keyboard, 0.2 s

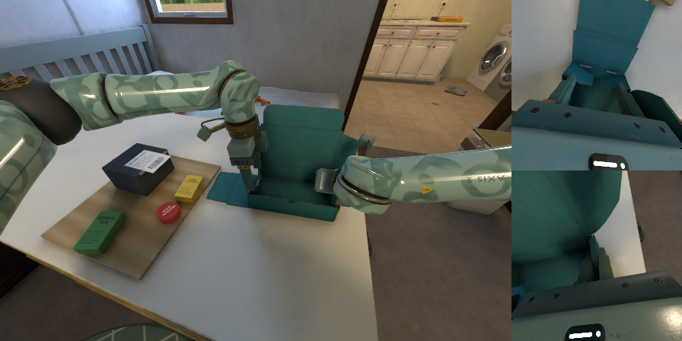R 190 355 337, 14 72 68, 98 1 -21, 9. L -11 327 347, 15 99 -4, 20 1 98, 72. Base. Head 14 42. Camera 391, -1 67 74, 100 2 0

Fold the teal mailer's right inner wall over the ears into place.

R> f1 x9
